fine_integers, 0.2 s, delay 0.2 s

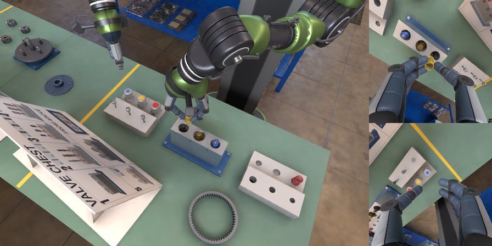R 484 -290 1034, -2 -3 -100, -64 -77 3, 32, tips 0 -25 145, 12 24 147, -12 24 147. L 537 -27 1018, -4 7 -100, 50 -86 -8, 10, tips 0 15 146, 12 -13 147, -12 -13 147. Base. Camera 832 112 1490, -48 -24 -84, -50 87 4
48377,-29028,103396,29248,-10548,-179,3157,0,-2495,14520,1151,2372,14663,-1151,2372,14663,53728,-2666,101833,-29548,-7975,322,1049,0,1473,14554,1152,-1279,14664,-1151,-1293,14681,0,0,0

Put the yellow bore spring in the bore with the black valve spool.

48355,-28993,103417,29248,-10548,-178,3207,0,-2522,14526,1152,2407,14672,-1152,2407,14672,53933,-3936,99917,-29620,-7994,296,650,0,1244,14520,1152,-1101,14608,-1151,-1104,14617,4,4,1
